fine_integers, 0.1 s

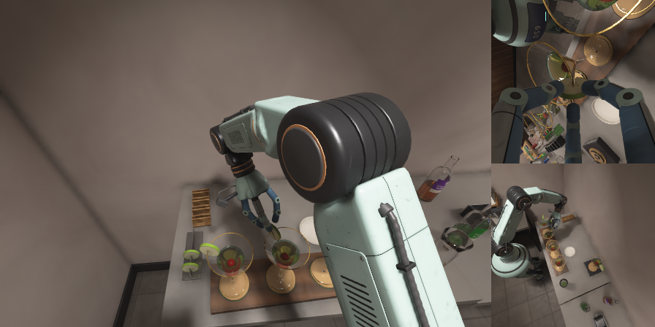R 392 118 237, -49 -37 -79, 86 -9 -50, 26, tips 0 -21 147, 18 10 146, -19 11 147. Base. Camera 53 203 751, 75 -6 -66, -8 -100 0
39214,11809,23690,-20268,-20501,9771,2622,0,-2115,14678,1798,1002,14627,-1865,1090,14697,0,0,0

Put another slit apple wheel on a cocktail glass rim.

40446,12822,25763,-20214,-20560,9723,2597,0,-2110,14682,1887,1055,14619,-1896,1096,14666,1,4,0
